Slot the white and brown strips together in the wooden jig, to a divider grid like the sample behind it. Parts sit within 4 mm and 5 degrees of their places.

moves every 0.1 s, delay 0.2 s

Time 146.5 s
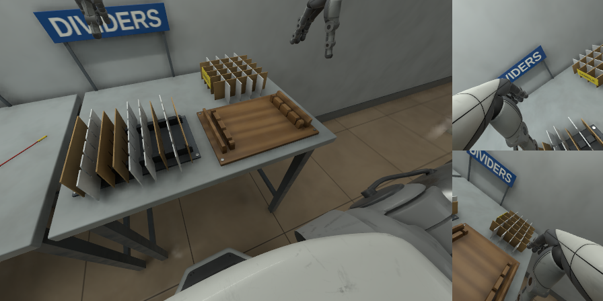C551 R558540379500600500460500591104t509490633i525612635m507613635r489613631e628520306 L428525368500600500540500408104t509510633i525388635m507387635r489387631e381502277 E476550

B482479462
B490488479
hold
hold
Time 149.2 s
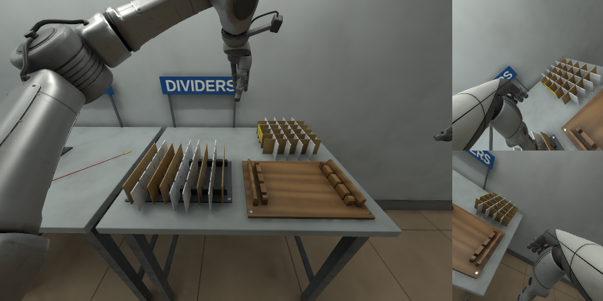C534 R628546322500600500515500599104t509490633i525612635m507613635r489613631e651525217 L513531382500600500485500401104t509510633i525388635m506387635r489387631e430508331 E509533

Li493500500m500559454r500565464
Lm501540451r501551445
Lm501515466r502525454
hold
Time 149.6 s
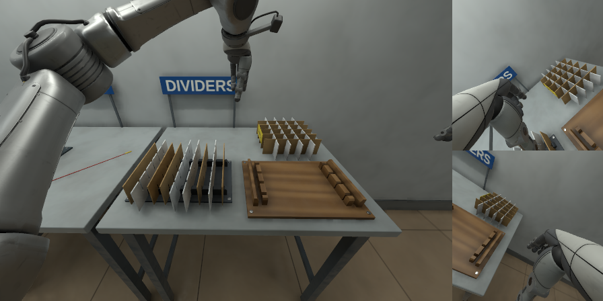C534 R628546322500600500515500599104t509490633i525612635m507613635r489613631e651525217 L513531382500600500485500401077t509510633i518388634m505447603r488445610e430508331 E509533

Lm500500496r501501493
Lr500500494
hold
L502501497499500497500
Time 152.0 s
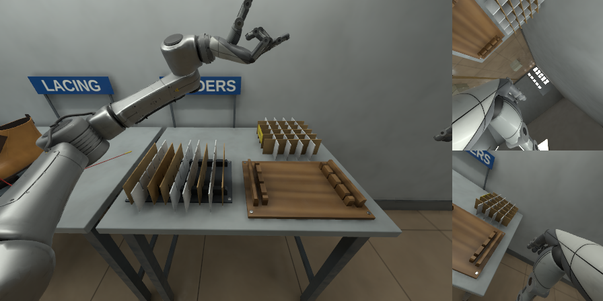C534 R629546322500600500515500599104t509490633i525612635m507613635r489613631e651526217 L523486375565424499425435507073t509510633i517389635m506453580r489457571e409550335 E509533

L488504519459495489500e489506495
L502502504472489497500
Re499496500 L510498490483485504500e500487500
L508500487487483507500e500482500
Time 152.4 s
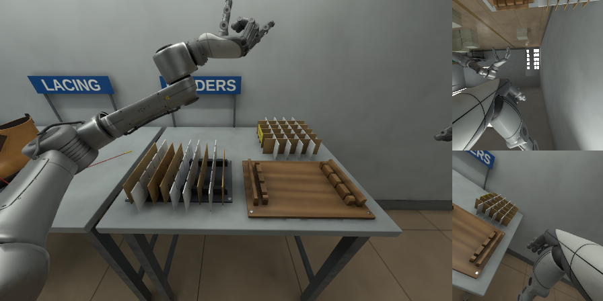C534 R629546322500600500515500599104t509490633i525612635m507613635r489613631e652526217 L516485387548428550413466536073t509510633i517389635m506453580r489457571e403554332 E509533

L499510496480484507500e501485500
L486528515465485503500e498491499
L477548528451488498500e497497498
L474561529444490495500e495503498
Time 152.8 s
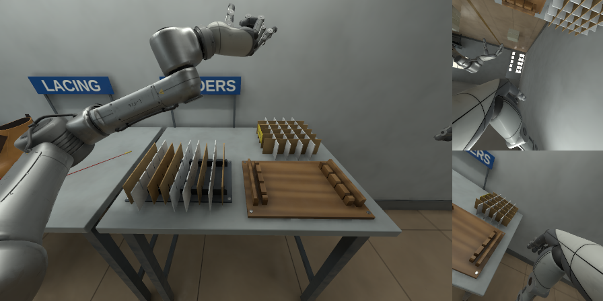C534 R629546322500600500515500599104t509490633i525612635m507613635r489613631e651526218 L517490386539451578409468525073t509510633i517389635m506453580r489457571e402548332 E509533

L475565519443490494500e497506499
L477564505446491495500e496506498
L480560492450492496500e496507498
L482552481453493498500e497506499
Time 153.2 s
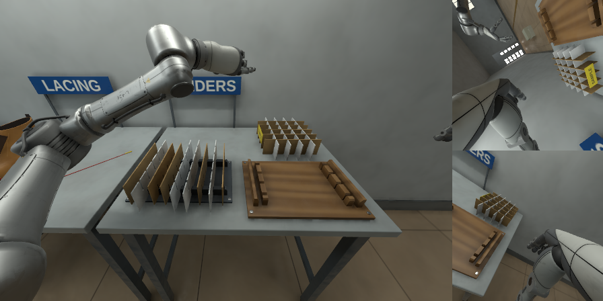C534 R629546322500600500515500599104t509490633i525612635m507613635r489613631e652525217 L506520397524523594403496525073t509510633i517389635m506453580r489457571e401549331 E509533

L484545474457494501500e498504500
L485540470461495502500e497502499
L486532468465496503500e498504499
L487524468468497504500e500505500
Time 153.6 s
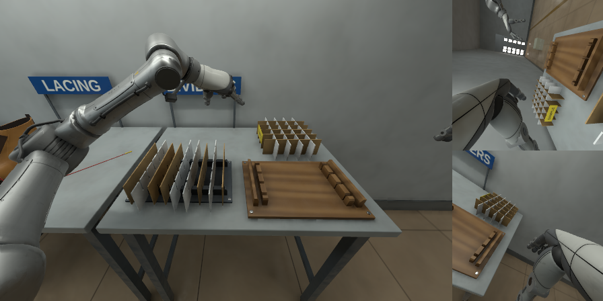C534 R629546322500600500515500599104t509490633i525612635m507613635r489613631e652526218 L498545388517577561401512512073t509510633i517389635m506453580r489457571e398552330 E509533

L488518469473498504500e502503501
L489513472477499504500e500502500
L490509475481500504500e500502500
L491506480485500503500e500503500
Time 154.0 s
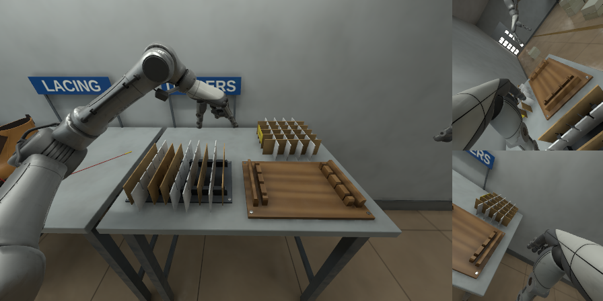C534 R629546322500600500515500599104t509490633i525612635m507613635r489613631e652526218 L493556372510597523401510503073t509510633i517389635m506453580r489457571e397554329 E509533

L493504485489500503500
L495502490493500502500
L498500495496500501500
L499500498
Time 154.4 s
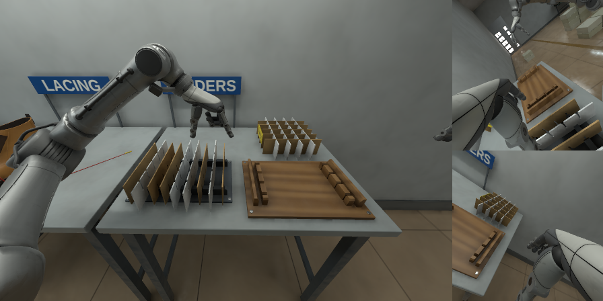C534 R629546322500600500515500599104t509490633i525612635m507613635r489613631e652526218 L489559363506600502400506501073t509510633i517389635m506453580r489457571e396555329 E509533

hold
L499499499
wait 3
L499499499
hold
hold
L499506499t501496501i500502501
L499514499t501492501i499506501
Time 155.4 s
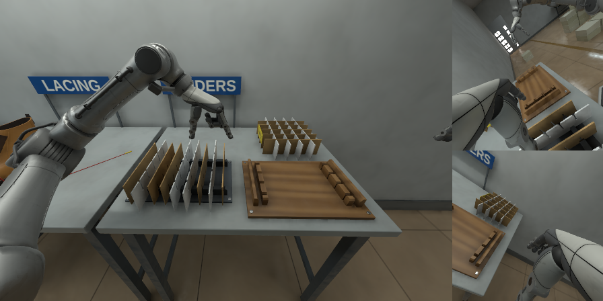C534 R629546322500600500515500599104t509490633i525612635m507613635r489613631e652526218 L489559363505600500400505501073t509510633i517389635m506453580r489457571e396555329 E509533

L500524499t502490500i500509500
L500531499t502489500i500510500
L500533499t502490500i500510500
L499530498t502490500i500510500
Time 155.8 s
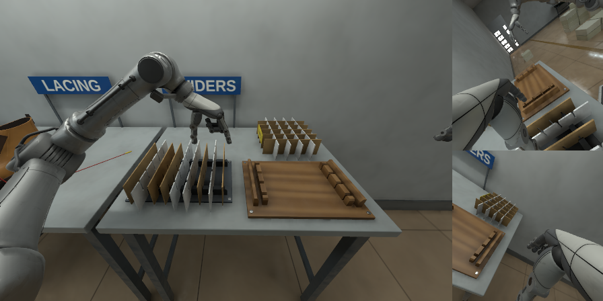C534 R629546322500600500515500599104t509490633i525612635m507613635r489613631e652526218 L489565363505600500400505501062t510502634i516396636m506453580r489457571e395558328 E509533

L499523498t502490500i500511500
L499515499t502489500i500510500
L499507499t502490500i500510500
Lt502491500i500510500
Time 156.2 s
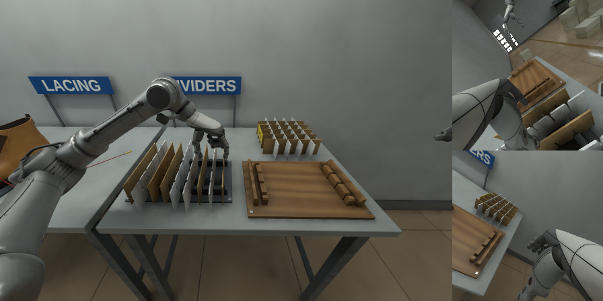C534 R629546322500600500515500599104t509490633i525612635m507613635r489613631e652526218 L489578362505600500400505501043t512490634i517409636m506453580r489457571e393566326 E509533

Lt501492500i499511499
Lt501493500i500511499
Lt501493500i500512500
L500504500t501491500
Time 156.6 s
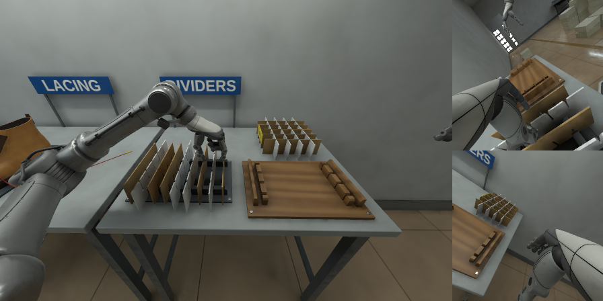C534 R629546322500600500515500599104t509490633i525612635m507613635r489613631e652526218 L489580362505600500400505501025t514478634i516422636m506453580r489457571e393567326 E509533

L500510500t502491500i500503500
L500514500t500499500i500503499
L499515500t500490497i502515496m500500498r500500499
L499512499t500500501i500501500m500501500r500500501
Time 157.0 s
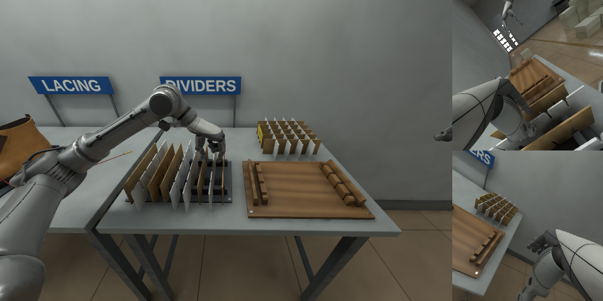C534 R629546322500600500515500599104t509490633i525612635m507613635r489613631e652526218 L489582363505600500400505501009t515468634i517433636m507453580r489457571e393569325 E509533

L499507499501500499500t500498501m500500501r500500501
L500503499t500495499i500502499m501500500r500500499
Lt500499500i499497501m500500501r500499500
Lm500501500r500499500
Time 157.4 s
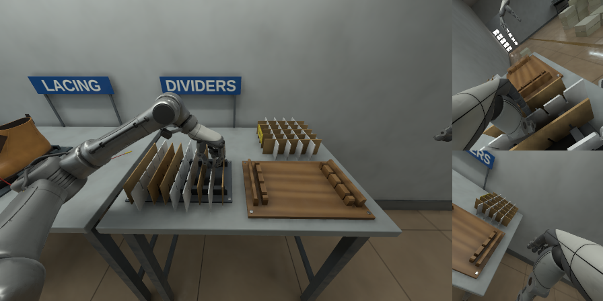C534 R629546322500600500515500599104t509490633i525612635m507613635r489613631e652526218 L490588363506600500400506501004t516465634i517437635m507453580r489457571e392572324 E509533

Li499495502m499500500r500500501
Lt500498501i500502501
Lt501495500i501505500
Li501506500
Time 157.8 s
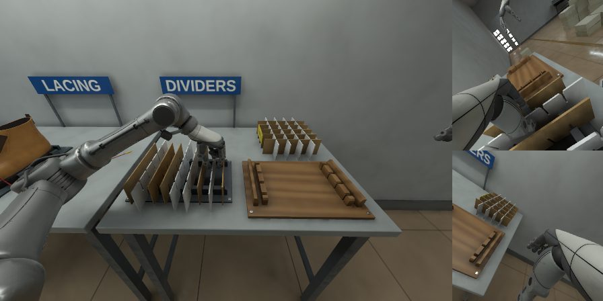C534 R629546322500600500515500599104t509490633i525612635m507613635r489613631e652526218 L490588363506600501400506501004t516464634i517435635m507453580r489456571e392572324 E509533

Lt501494500i501507500
hold
Lt501496500
Lt501488495i502515494m501500499r500500499
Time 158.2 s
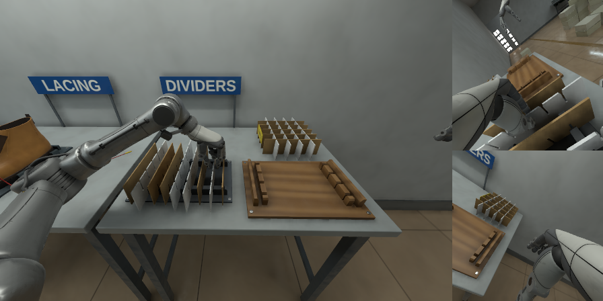C534 R629546322500600500515500599104t509490633i525612635m507613635r489613631e652526218 L490588363506600501400506501000t517459634i518441636m506453580r489456572e392572324 E509533

Lt503472486i506531484m501500497r500500497
Lt506458475i510542472m500500496
Lt506457474r500500497
L499498499t506458475i510541473m500500497r500500497
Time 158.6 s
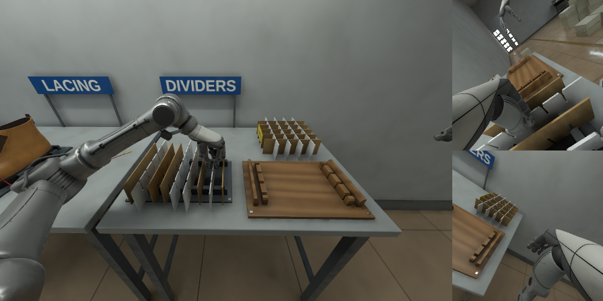C534 R629546322500600500515500599104t509490633i525612635m507613635r489613631e652526218 L490588363506600501400506501000t517457634i518444635m507453579r489456570e392572324 E509533

L499491499t506458475i510541472m500500497r500500497
L498482499499501501500t506459476i510542472m500500497r500500497
L498472499t506459476m500500497r500499497
L500465499t506459476m500500497r500499497
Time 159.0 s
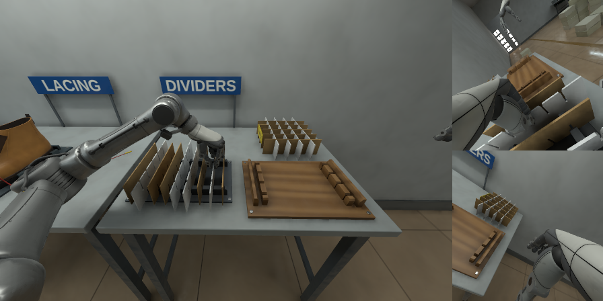C534 R629546322500600500515500599104t509490633i525612635m507613635r489613631e652526218 L490587363506600500400506501000t518456634i518444635m507453574r489456566e392571324 E509533

L505458500500499500500t506459476m500500497r500499497
L511453502500498500500t506459476m500500497r500499497
L519462503500493500500t506459476m500499497
L526477503501487500500t506459476r500499499
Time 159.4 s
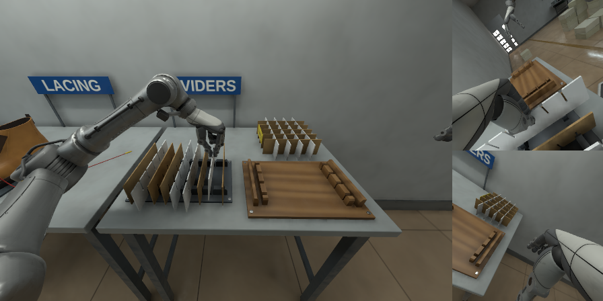C534 R629546322500600500515500599104t509490633i525612635m507613635r489613631e652526218 L490573363505600500400505501000t518456634i518444635m507453571r489455563e395563328 E509533

L529488504501483499500t506459476r500499499
L528496504501482499500t505459476
L528499503501481499500t505459476
L528500503501481499500t505459476
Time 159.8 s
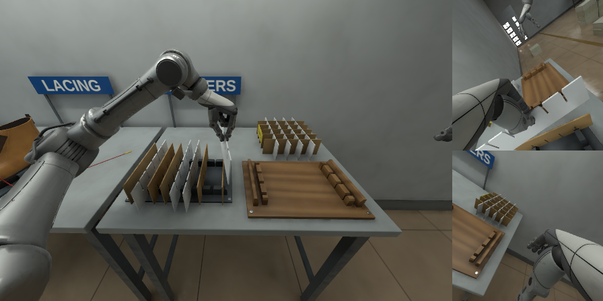C534 R629546322500600500515500599104t509490633i525612635m507613635r489613631e651526218 L501561365505600501401505484000t518456634i518444635m507452568r489454560e403555333 E509533

L528500504502482499500t505459476
L528500504502482499500t505459476
L528500503501481499500t505459476
L527500503501481499500t505459476
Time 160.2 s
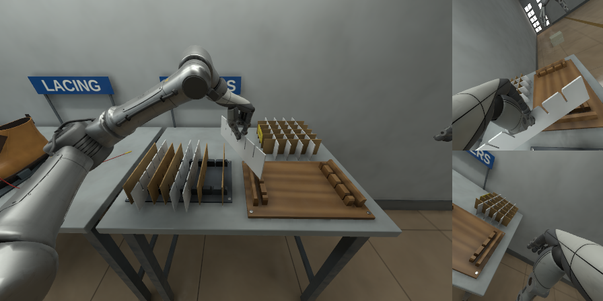C534 R629546322500600500515500599104t509490633i525612635m507613635r489613631e651526218 L513561367505600503410505458000t518456634i518444635m507452568r489454560e412553336 E509533

L528500504502482499500t505459476
L528500504502482499500t505459476
L528500503501481499500t505459476
L528500503501481500500t505459476
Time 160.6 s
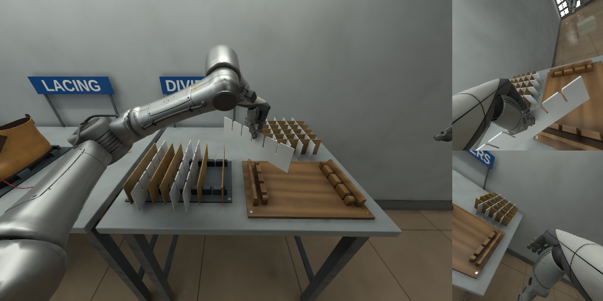C534 R628546322500600500515500599104t509490633i525612635m507613635r489613631e651526218 L526561369505600505425507434000t518456634i518444635m507452568r489454560e425550340 E509533

L528500504501482500500t505459476
L528500504502482499500t505459476
L527500504502482499500t505459476
L527500504501482500500t505459476
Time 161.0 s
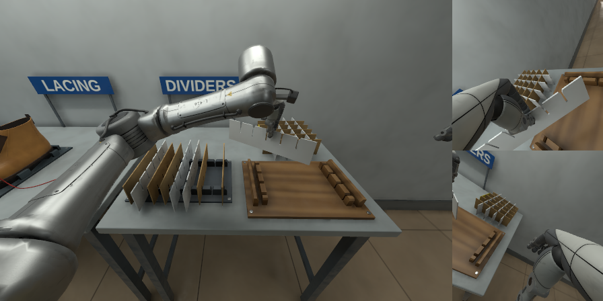C534 R628546322500600500515500599104t509490633i525612635m507613635r489613631e651525217 L539561371503600506446507416000t518456634i518444635m507452568r489454560e440547342 E509533

L528500503501482500500t505459476
L529500503502481499500t505459476
L528503504502481499500t505459476
L528507504501482500500t505459476e543494488
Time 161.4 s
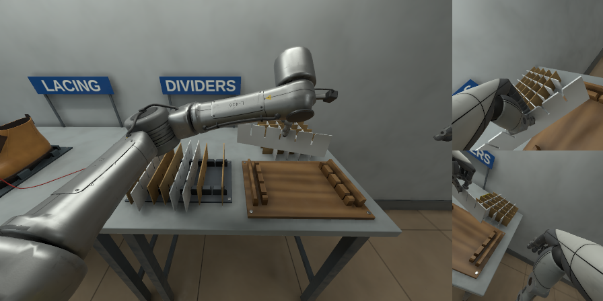C534 R628546322500600500515500599104t509490633i525612635m507613635r489613631e651525217 L551561373502600508471508405000t518456634i518444635m507452568r489454560e458544341 E509533

L526518503501487500500t505459476e533495489
L521529502501493500500t505459476e521496492
L511530502501497499500t505459476e510495496
L502522501501499499500t505459476e502499499
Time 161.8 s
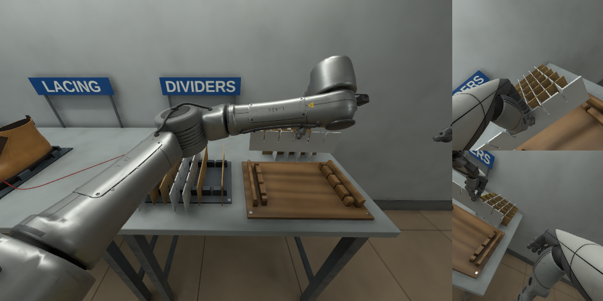C534 R628547322500600500515500599104t509490633i525612635m507613635r489613631e651526218 L563566376500600510496510401000t518456634i518444635m507452568r489454560e476542336 E509533

L498513499t505459476
Lt505459476
Lt505459476
Lt505459476
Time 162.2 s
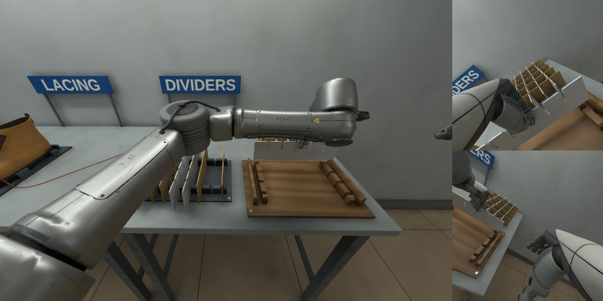C534 R628545322500600500515500599104t509490633i525612635m507613635r489613631e651524217 L567575376500599510499510401000t518456634i518444635m507452568r489454560e477540335 E509533

Lt505459476
L498503500t505459476
L497507500501499501500t505459476
L498510499t505459476
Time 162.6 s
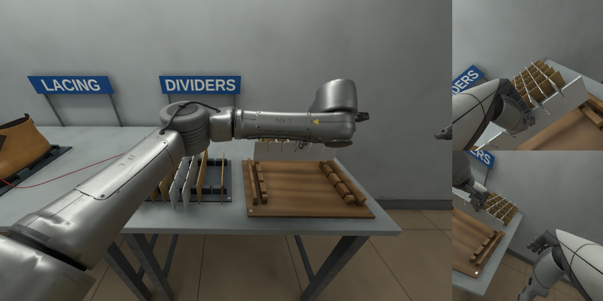C534 R628545322500600500515500599104t509490633i525612635m507613635r489613631e651524217 L567575376500599510499510401000t518456634i518444635m507452568r489454560e477540335 E509533

L499511499t505459476
L499512499t505459476
L499514499t505459476
L499513499t505459476
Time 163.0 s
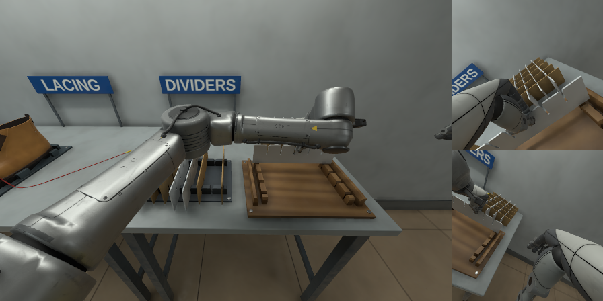C534 R628545322500600500515500599104t509490633i525612635m507613635r489613631e651524217 L566579376499599511499511401000t518456634i518444635m507452568r489454560e477542336 E509533

L498511499t505459476
L499507499t505459476
L499504499t505459476i510542471
Lt505459476
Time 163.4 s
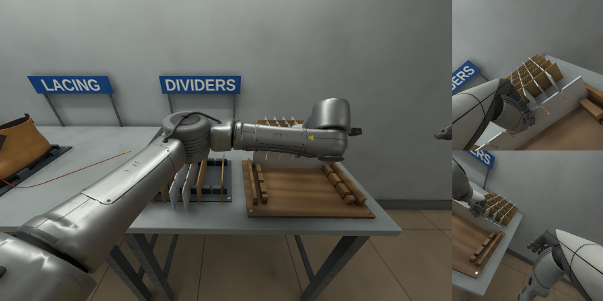C534 R628545322500600500515500599104t509490633i525612635m507613635r489613631e651524217 L566585376499599511499511401000t518456634i518444635m507452568r489454560e477546336 E509533

Lt505459476
Lt505459476
Lt505459476
Lt503465481i508537477
Lt501484494i503517493
Lt500500499i500499500
Lt500501500
Li500499500
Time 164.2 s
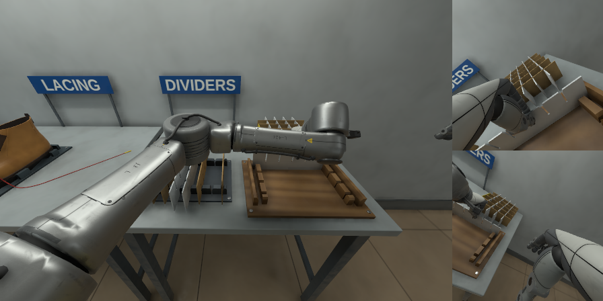C534 R628545322500600500515500599104t509490633i525612635m507613635r489613631e651524217 L566586376499599511499511401000t517457634i518444636m507452568r489454560e477547336 E509533

hold
Lt500501500i500498500
Lt499505499i499494499m500500502r500501502
Lt499508500i499491499m500501505r500501506
Lt499505500i499494499m500501504r500501507
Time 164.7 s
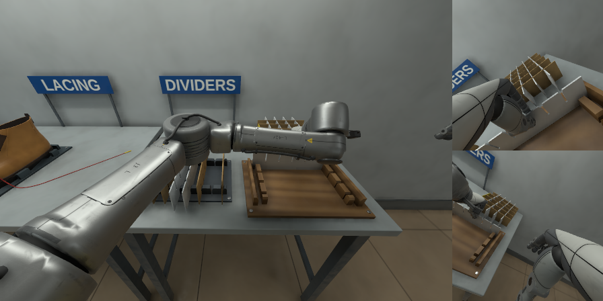C534 R628545322500600500515500599104t509490633i525612635m507613635r489613631e651524217 L566586376499599511499511401000t517459634i518441636m507452568r489454560e477547336 E509533

L499498499i500497501m500501507r500501506
L499490499i500500501m500500505r500501505
L498480499m500499504r500501504
L487472498500504500500m500500502r500501503e486484504
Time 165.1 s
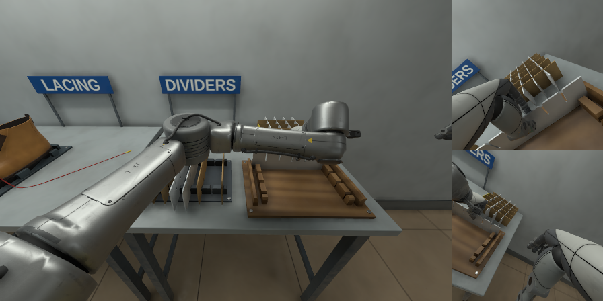C534 R628545322500600500515500599104t509490633i525612635m507613635r489613631e651524217 L566586376499599511499511401006t516465634i517433635m507453575r489455568e477547336 E509533

L474470496500508500500m500500502e468483509
L464478494500513500500m500500502
L460489494499517501500m500500502
L459495494498519501500m500500502
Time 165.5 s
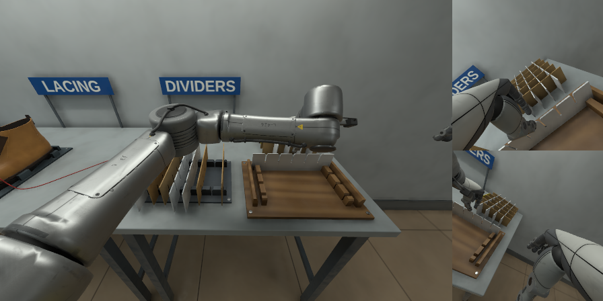C534 R628546322500600500515500599104t509490633i525612635m507613635r489613631e651525218 L559576375500599512491512401005t516465634i517434636m507453578r489457571e470542338 E509533

L459499494498520501500
L459500494499520501500e445504501
L459500494499520501500
L459499494498520500500
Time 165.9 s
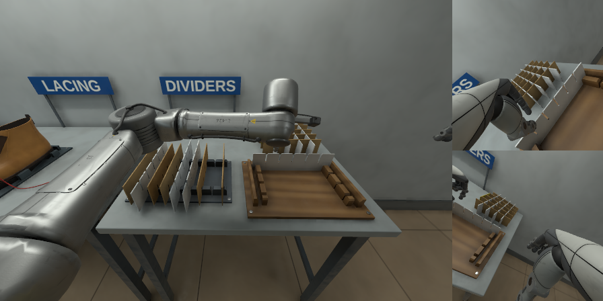C534 R628546322500600500515500599104t509490633i525612635m507613635r489613631e651526217 L542574373502599511463510408005t516465634i517434636m507453580r489457571e446543342 E509533

L459499494498519500500
L459499494498519501500
L459500494499520501500
L459500494499520500500
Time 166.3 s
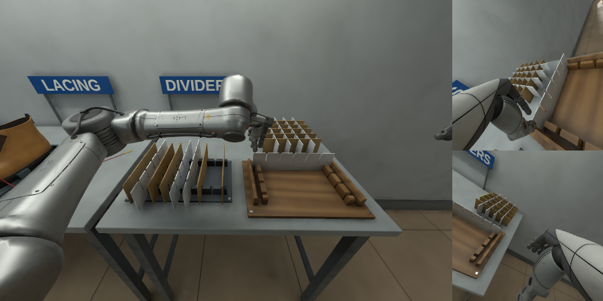C534 R628545322500600500515500599104t509490633i525612635m507613635r489613631e651525217 L525574370504600509438509422005t516465634i517434636m507453580r489457571e423545339 E509533

L459500494498520500500
L459499494498520501500e460495480
L459499494498519501500e463493479
L459499494498519501500
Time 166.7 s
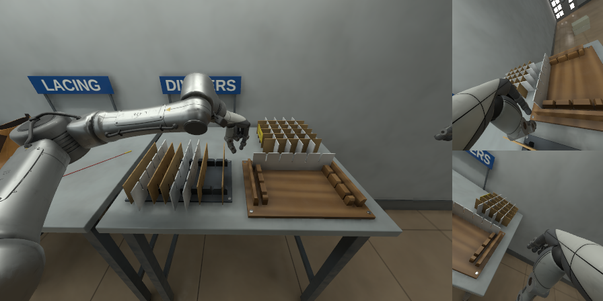C534 R629545322500600500515500599104t509490633i525612635m507613635r489613631e651525218 L508574368505600506418508444005t516465634i517434636m507453580r489457571e402546332 E509533

L459500495499520501500
L459501495499520500500
L459501495498520500500
L459504494498519501500
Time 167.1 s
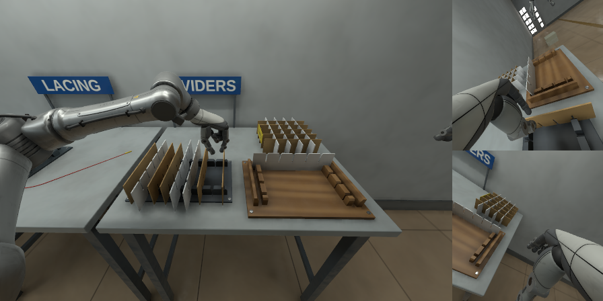C534 R629546322500600500515500599104t509490633i525612635m507613635r489613631e652526218 L491574366505600504405506470005t516465634i517434636m507453580r489457571e387544323 E509533

L460507494498518501500
L470511495499513501500
L482514497499508501500
L492511499
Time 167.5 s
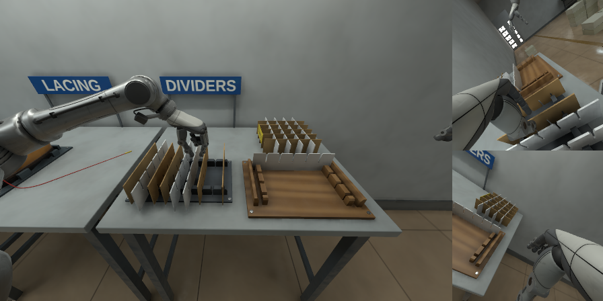C534 R629546322500600500515500599104t509490633i525612635m507613635r489613631e652526218 L474576363506600501400506496005t516465634i517434636m507453580r489457571e378545315 E509533

L498505500499501500500
L500500499
hold
hold
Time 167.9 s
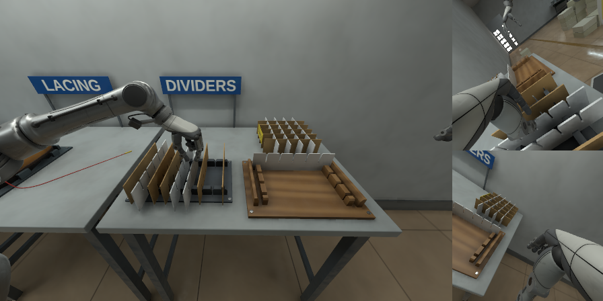C534 R629546322500600500515500599104t509490633i525612635m507613635r489613631e652525218 L471580363505600500400505501005t516465634i517434636m507453580r489457571e376547313 E509533

L500504499
L500510499
L500514499
L500515499
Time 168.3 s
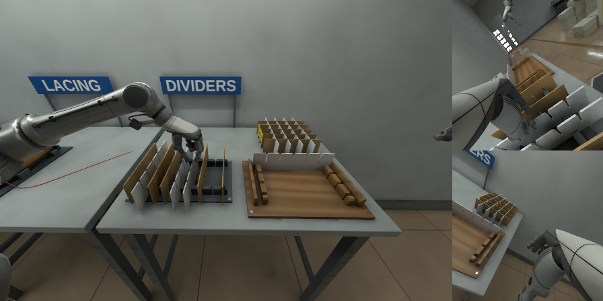C534 R629546322500600500515500599104t509490633i525612635m507613635r489613631e652525218 L472582363505600500400505501005t516465634i517434636m507453580r489457571e376547313 E509533

L499512499
L499507499
L499503499e500500500
Le501498501
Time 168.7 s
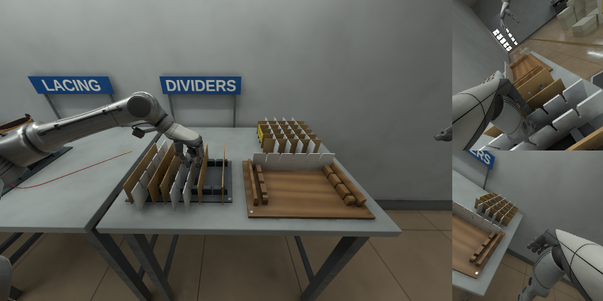C534 R629546322500600500515500599104t509490633i525612635m507613635r489613631e652525218 L472587363505600500400505501005t516465634i517434636m507453580r489457571e376550313 E509533

hold
Li500502500
Lt500497501i500505500
Li500506500
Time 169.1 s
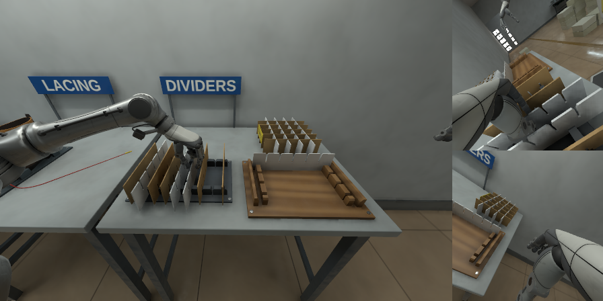C534 R629546322500600500515500599104t509490633i525612635m507613635r489613631e652526218 L472588363505600500400505501005t516465634i517434636m507453580r489457571e376550313 E509533

Lt501496500i501506500
Lt501494500i501506500
Lt501494500i501505500
hold
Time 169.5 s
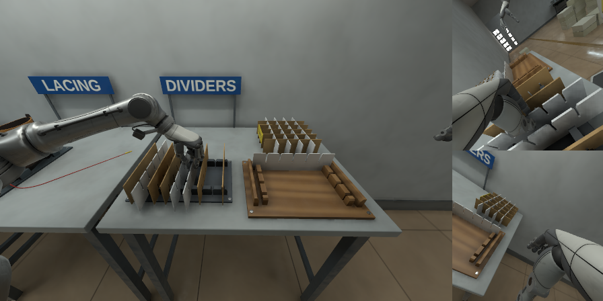C534 R629546322500600500515500599104t509490633i525612635m507613635r489613631e652526218 L471588363505600500400505501000t517462634i518441636m507453580r489457571e376550313 E509533

Lt501495498i501507498
Lt502478490i504524489m500500497r500500498
L500500499t505464480i508539477r500500497
Lt506457475i510543471m500500496r500500497
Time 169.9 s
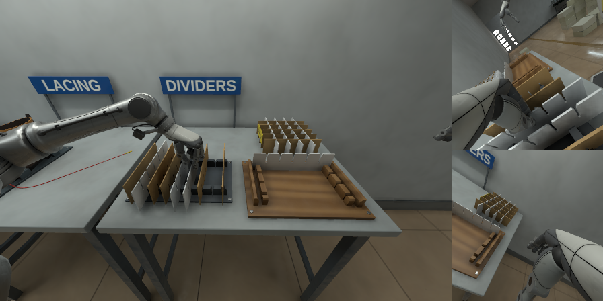C534 R629546322500600500515500599104t509490633i525612635m507613635r489613631e652526218 L471588363505600500400505501000t517458635i518443636m507453580r489457571e376550313 E509533

Lt506458475i509542472m500500497r500500497
L499492499t506458475m500500497r500500497
L499482500t506459476m500500497r500500497
L500472500t506459476i510543471m500500497r500500497
